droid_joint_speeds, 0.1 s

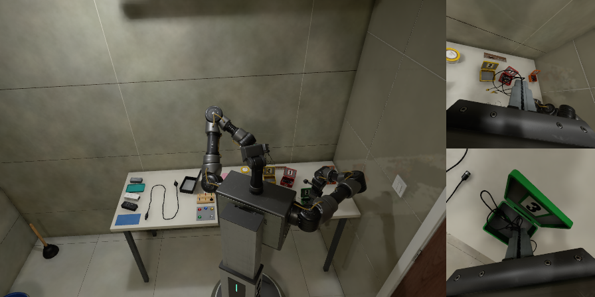R joints 92 29 -119 94 -54 -5 -111, 563 -212 844, 14 10 -99, 99 -8 13, 3. L joints 136 23 -109 140 -67 -27 49, 508 115 1198, 77 -24 -59, 11 -86 50, 2. Torso joints 752. Base. Camera -840 -342 2318, 68 39 -61, 47 -88 -4

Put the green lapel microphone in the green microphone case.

[-0.15, 0.03, 0.22, 0.01, -0.17, -0.14, 1.25, 0.96, 0.00, 0.01, 0.00, 0.00, 0.00, 0.00, -0.01, 0.97, 0.000, 0.000, 0.000, 0.00]
